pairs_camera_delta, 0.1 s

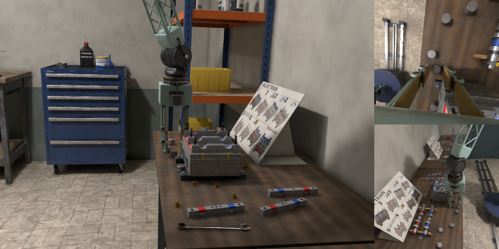R -51 84 1303, -3 97 23, 99 0 14, 48. Base. Camera 427, 3 -97 -23

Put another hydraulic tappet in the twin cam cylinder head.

position x=+0 y=+0 z=+0 grip=-30
